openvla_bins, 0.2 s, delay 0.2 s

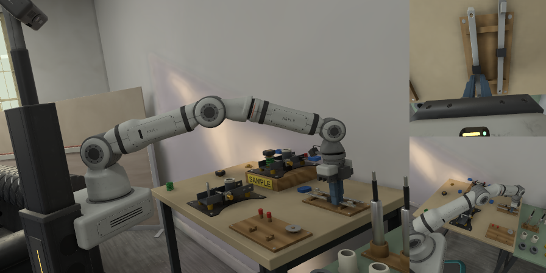R 416 199 998, 14 98 14, 87 -19 46, 11. Base. Camera 417, -14 -98 -13

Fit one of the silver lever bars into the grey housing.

108 128 138 128 128 128 0 128 128 128
